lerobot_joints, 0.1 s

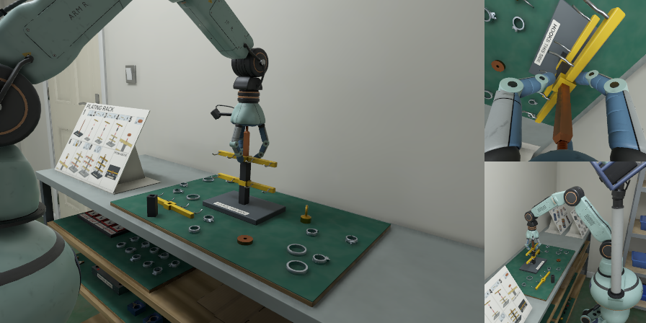R joints 5 29 89 1 53 -7, 531 -51 165, 0 0 -100, 100 3 0, 33, tips 0 -25 145, 21 12 146, -22 11 146. Torso joints 271. Base. Camera -156 -604 356, 75 62 -23, 64 -76 4
{"j1.pos": 5.3, "j2.pos": 29.4, "j3.pos": 88.8, "j4.pos": 0.7, "j5.pos": 53.5, "j6.pos": -7.3, "grip.pos": 23, "thumb_x.pos": 0.0, "thumb_y.pos": -24.6, "thumb_z.pos": 145.0, "index_x.pos": 21.2, "index_y.pos": 12.1, "index_z.pos": 145.6, "middle_x.pos": -21.5, "middle_y.pos": 11.3, "middle_z.pos": 145.8, "t1.pos": 271.3, "forward.pos": 0.0, "left.pos": 0.0, "turn_left.pos": 0.0}

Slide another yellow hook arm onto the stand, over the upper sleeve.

{"j1.pos": 5.3, "j2.pos": 29.4, "j3.pos": 88.8, "j4.pos": 0.7, "j5.pos": 53.5, "j6.pos": -7.4, "grip.pos": 34, "thumb_x.pos": 0.0, "thumb_y.pos": -30.9, "thumb_z.pos": 146.5, "index_x.pos": 27.5, "index_y.pos": 15.9, "index_z.pos": 145.6, "middle_x.pos": -27.9, "middle_y.pos": 15.6, "middle_z.pos": 145.9, "t1.pos": 271.3, "forward.pos": 0.0, "left.pos": 0.0, "turn_left.pos": 0.0}
